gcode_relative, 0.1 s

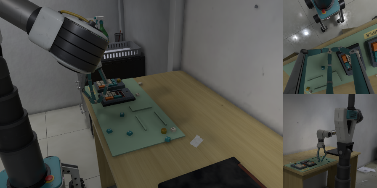R 349 -103 56, 0 -1 -100, 83 56 -1, 13, tips 0 -12 198, 12 5 199, -13 6 199. Base. Camera 222 -960 528, 32 82 -47, 93 -37 -2

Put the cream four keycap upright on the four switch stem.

G91 G1 X6.9 Y6.8 Z0.7 A-0.6 B0.8 C9.5 S0.0
M100 (index) 0.3 1.0 0.8
